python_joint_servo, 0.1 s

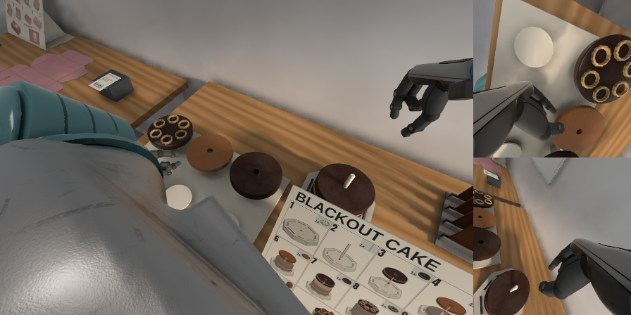R joints 89 2 -73 75 71 -69 17, 501 119 1197, 0 0 -100, 58 82 0, 16, tips 15 25 125, 15 69 125, 7 43 75. L joints -50 14 49 116 74 -58 126, 197 493 943, 95 -16 -26, 26 -4 97, 12, tips 15 -28 124, 15 -66 125, 6 -43 74. Torso joints 435. Base. Head 52 52. Camera 78 59 1485, 38 48 -79, 79 -62 0
right.servo_j([1.549, 0.031, -1.276, 1.306, 1.237, -1.212, 0.301])
right.gripper.move(0.016)
right.move_thumb(0.015, 0.025, 0.125)
right.move_index(0.015, 0.069, 0.125)
right.move_middle(0.007, 0.043, 0.075)
left.servo_j([-0.867, 0.239, 0.863, 2.021, 1.299, -1.018, 2.200])
left.gripper.move(0.012)
left.move_thumb(0.015, -0.028, 0.124)
left.move_index(0.015, -0.066, 0.125)
left.move_middle(0.006, -0.043, 0.074)
torso.move(0.435)
base.move(0.000, 0.000, 0.000)
head.move(0.905, 0.909)

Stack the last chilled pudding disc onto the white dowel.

right.move_thumb(0.015, 0.025, 0.124)
left.servo_j([-0.825, 0.245, 0.820, 1.976, 1.265, -0.998, 2.192])
